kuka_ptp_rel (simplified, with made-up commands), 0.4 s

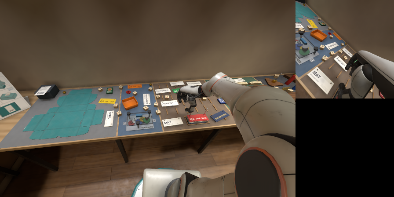R joints 20 -11 127 24 48 -78, 509 -55 903, 0 0 -100, 93 37 0, 34, tips 22 28 162, 22 105 163, 9 61 105, -14 57 94, -31 55 85. Torso joints 362. Base. Camera 23 159 1433, 72 2 -69, 3 -100 0

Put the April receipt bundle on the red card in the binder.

PTP_REL {A1 -11.50, A2 2.10, A3 -1.81, A4 0.98, A5 1.61, A6 -4.03}
